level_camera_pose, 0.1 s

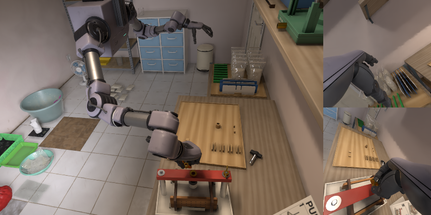R 34 648 500, 0 100 0, 76 0 65, 11, tips 15 34 124, 22 59 125, 5 60 126, -12 43 56, -28 40 51. L 236 525 1421, 41 91 -9, -88 42 20, 96, tips 15 12 123, 26 -105 124, 5 -106 125, -16 -106 122, -40 -102 103. Base. Camera 872, -5 61 79, 100 8 0
R509662375500600500576500565011t500500500i500500500m500500500r500500500l500500500 L559631605541591491412542520096t500500500i500500500m500500500r500500500l500500500 B500500500

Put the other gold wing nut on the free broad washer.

R509662375500600500576500565000t501509497i500497499m500494498l500500501 L559631605542590491412543520096 B453493499
